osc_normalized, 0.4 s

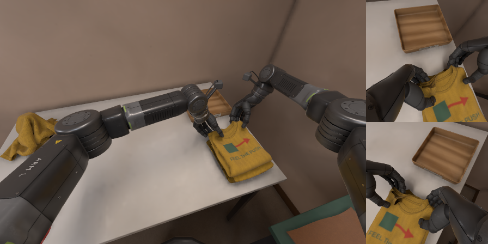R 568 -239 860, -69 19 -70, 70 40 -58, 43, tips 15 18 124, 21 75 126, 4 75 126, -13 76 122, -27 78 109. L 522 -141 861, -33 -63 -70, -77 -25 59, 43, tips 15 -18 124, 21 -76 125, 4 -75 125, -12 -76 121, -27 -78 110. Base. Head 0 42. Camera 113 -2 1348, 69 0 -72, 0 -100 0

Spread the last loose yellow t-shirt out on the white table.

[0.117, 0.044, 0.002, 0.044, -0.099, 0.001, 0.11, 0.000, 0.000, 0.000, 0.000, 0.000, 0.000, 0.000, 0.000, 0.000, 0.000, 0.000, 0.000, 0.000, 0.000, 0.000, 0.120, 0.048, -0.002, 0.045, -0.099, 0.004, 0.10, 0.000, 0.000, 0.000, 0.000, 0.000, 0.000, 0.000, 0.000, 0.000, 0.000, 0.000, 0.000, 0.000, 0.000, 0.000, 0.000, 0.000, 0.000, 0.000, 0.000]
